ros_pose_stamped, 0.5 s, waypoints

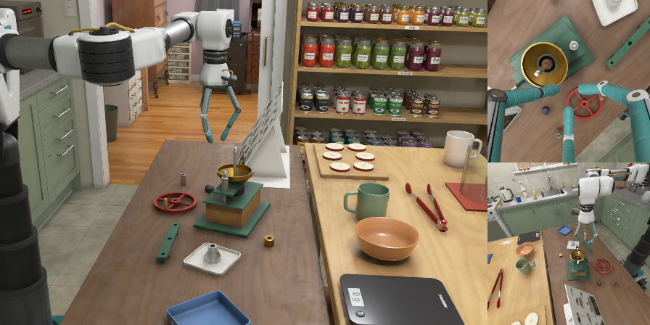R 600 -63 249, 0 0 -100, -100 -2 0, 30, tips 0 -21 200, 19 11 199, -19 11 199. Base. Camera 564 -1395 700, 8 93 -37, 100 -8 3
pose: {position: {x: 0.6003, y: -0.0628, z: 0.2491}, orientation: {x: -0.713, y: 0.701, z: 0.001, w: 0.001}}
gripper: {position: 0.0304}
thumb: {thumb_x: 0.0000, thumb_y: -0.0213, thumb_z: 0.1995}
index: {index_x: 0.0189, index_y: 0.0107, index_z: 0.1991}
middle: {middle_x: -0.0190, middle_y: 0.0108, middle_z: 0.1994}
base: {forward: 0.0000, left: 0.0000, turn_left: 0.000}

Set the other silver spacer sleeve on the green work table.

pose: {position: {x: 0.6275, y: -0.1270, z: 0.2011}, orientation: {x: -0.742, y: 0.670, z: -0.002, w: -0.001}}
gripper: {position: 0.0300}
thumb: {thumb_x: 0.0000, thumb_y: -0.0206, thumb_z: 0.1991}
index: {index_x: 0.0183, index_y: 0.0104, index_z: 0.1991}
middle: {middle_x: -0.0176, middle_y: 0.0103, middle_z: 0.1989}
base: {forward: 0.0000, left: -0.0006, turn_left: 0.000}
